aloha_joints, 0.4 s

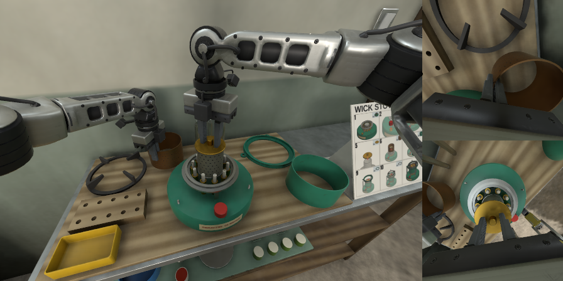R joints 109 23 -96 88 -72 92 -80, 459 -68 218, 0 0 -100, -59 -81 0, 29. L joints 94 10 -109 48 -75 80 -80, 588 109 78, 0 1 -100, 90 -43 0, 2. Torso joints 383. Base. Camera 127 -14 453, 81 -14 -58, -17 -99 0
[1.649, 0.180, -1.901, 0.840, -1.305, 1.396, -1.393, 0.02, 1.909, 0.399, -1.674, 1.533, -1.264, 1.609, -1.390, 0.26, 0.383, 0.000, 0.000, 0.000]

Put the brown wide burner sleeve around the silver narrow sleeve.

[1.760, 0.181, -1.898, 0.840, -1.242, 1.484, -1.403, 0.00, 1.907, 0.398, -1.675, 1.532, -1.265, 1.608, -1.390, 0.24, 0.384, 0.000, 0.000, 0.000]
